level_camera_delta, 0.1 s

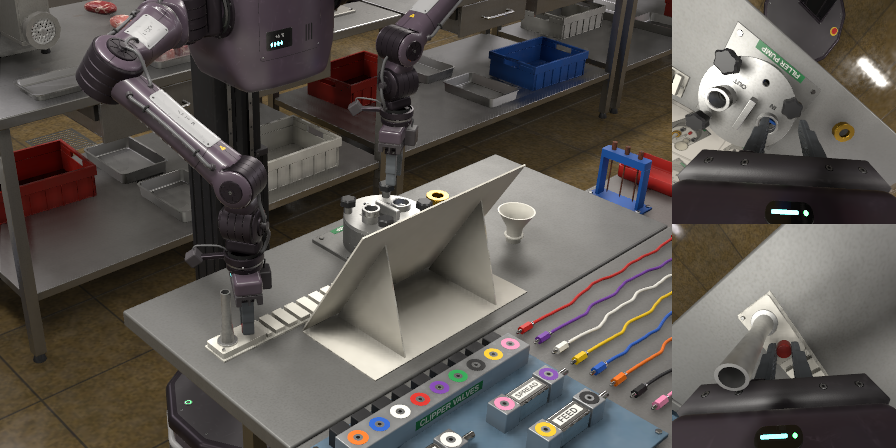R -147 978 1391, 1 100 0, -21 0 98, 20. L 134 875 1797, 0 100 0, 28 0 96, 41. Base. Camera 1013, 1 49 87, 100 -1 0

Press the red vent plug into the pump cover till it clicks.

R500500500500500500480 L531497465500459500500 B500500500
